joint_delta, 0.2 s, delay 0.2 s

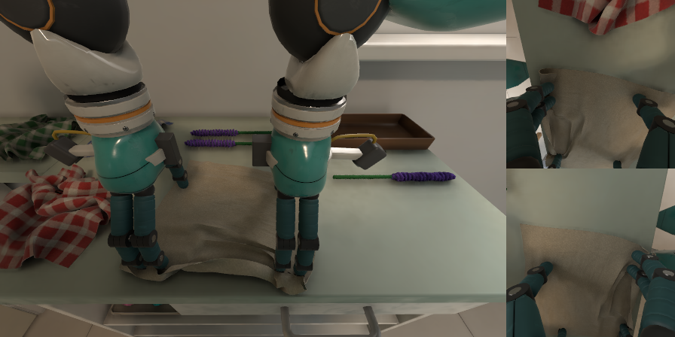R joints 78 37 -85 110 73 -78 -89, 347 -45 816, -1 0 -100, -100 1 1, 113, tips 0 -65 145, 12 67 146, -12 63 146. L joints 94 48 -107 116 -98 57 87, 348 121 816, -3 0 -100, 100 -1 -3, 115, tips 0 71 144, 12 -61 146, -12 -61 147. Torso joints 486. Base. Head 0 42. Camera 192 0 1049, 74 0 -67, 0 -100 0

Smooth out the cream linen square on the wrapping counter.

R498500498511495499510508t500494500i500504500m500508500 L498501499510493501510506t500501502i500490500m500490500
